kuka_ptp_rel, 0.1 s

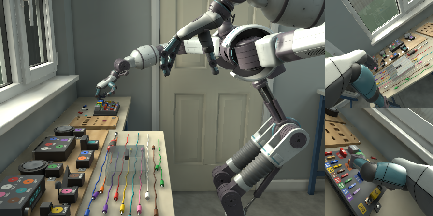R joints 121 65 -106 94 85 -36 7, 803 -384 41, 2 1 -100, 91 42 2, 0, tips 116 60 78, 27 76 136, 9 54 93. L joints 102 131 -53 128 112 -63 3, 362 582 370, 0 0 -100, -100 0 0, 119, tips 22 14 152, 30 -130 154, 6 -130 154. Torso joints 387. Base. Camera 445 1503 487, 0 -97 -25, -100 0 0

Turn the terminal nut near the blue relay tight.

R: PTP_REL {A1 -0.81, A2 0.30, A3 0.99, A4 -0.62, A5 3.51, A6 -0.64, A7 -5.42}
R: GRIP(0.1)
L: PTP_REL {A1 0.05, A2 0.06, A3 0.01, A4 0.03, A5 0.04, A6 -0.02, A7 -0.02}
